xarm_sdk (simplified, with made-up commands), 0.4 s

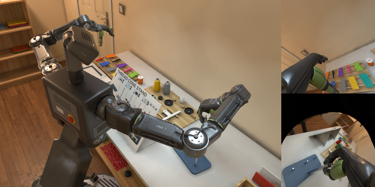R 371 -461 240, 0 0 -100, -10 99 0, 7, tips 15 32 124, 24 54 125, 6 55 125, -10 40 65, -21 39 59. L 543 371 331, 26 0 -96, -96 1 -26, 96, tips 15 12 123, 21 -106 124, 4 -106 125, -13 -107 122, -28 -104 102. Base. Camera -447 -720 1008, 62 49 -61, 64 -77 2
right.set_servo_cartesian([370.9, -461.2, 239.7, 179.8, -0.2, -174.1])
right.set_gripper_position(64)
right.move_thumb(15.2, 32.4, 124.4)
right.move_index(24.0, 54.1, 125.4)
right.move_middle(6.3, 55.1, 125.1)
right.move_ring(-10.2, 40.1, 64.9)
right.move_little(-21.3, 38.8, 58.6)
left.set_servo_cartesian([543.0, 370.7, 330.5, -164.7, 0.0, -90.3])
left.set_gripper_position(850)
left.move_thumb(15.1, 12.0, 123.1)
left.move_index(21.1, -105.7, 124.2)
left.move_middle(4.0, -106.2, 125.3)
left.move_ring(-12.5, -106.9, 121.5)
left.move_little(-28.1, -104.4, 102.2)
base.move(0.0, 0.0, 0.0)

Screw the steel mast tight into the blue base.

right.set_servo_cartesian([371.9, -461.6, 239.0, 180.1, -0.1, -200.4])
right.set_gripper_position(0)
right.move_thumb(16.4, 48.1, 119.1)
right.move_index(22.0, 45.0, 122.4)
right.move_middle(5.1, 47.0, 121.0)
right.move_ring(-10.1, 40.0, 60.8)
right.move_little(-20.2, 39.8, 55.0)
left.set_servo_cartesian([543.1, 370.4, 330.7, -164.7, 0.0, -90.3])
base.move(0.0, -0.1, 0.0)
